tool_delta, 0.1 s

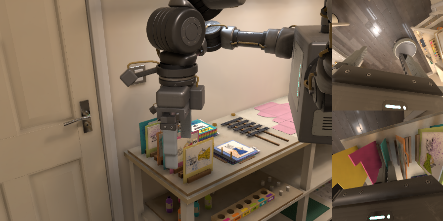R 8 584 1240, 0 100 0, -58 0 82, 4. L 13 274 542, 0 100 0, 25 0 97, 110. Base. Camera 1521, -1 35 94, 100 4 0

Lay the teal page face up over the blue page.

R500500492500500500496 L500500500 B500500500
